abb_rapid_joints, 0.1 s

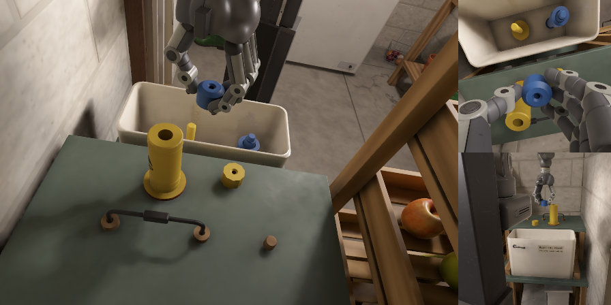R joints -21 34 -24 103 6 55 -119, 603 30 1079, 0 3 -100, -1 100 3, 40, tips 0 -30 176, 30 22 177, 0 34 179, -30 22 177. Torso joints 909. Camera 980 145 1392, -64 -9 -76, -34 92 17
MoveAbsJ [-21.4,33.7,-24.4,103.3,6.3,55.1,-118.9], vmax, fine, tool0;
g_MoveTo 40.2;
Set_thumb [0.0,-29.9,175.8];
Set_index [30.3,22.3,176.9];
Set_middle [0.0,33.6,179.0];
Set_ring [-30.3,22.0,177.1];
Set_torso [908.9];

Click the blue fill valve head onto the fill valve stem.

MoveAbsJ [-23.9,31.1,-22.5,110.1,7.6,49.7,-117.7], vmax, fine, tool0;
g_MoveTo 25.2;
Set_thumb [0.0,-22.4,173.9];
Set_index [30.3,23.0,176.9];
Set_middle [0.0,21.3,176.4];
Set_ring [-30.3,22.6,177.2];
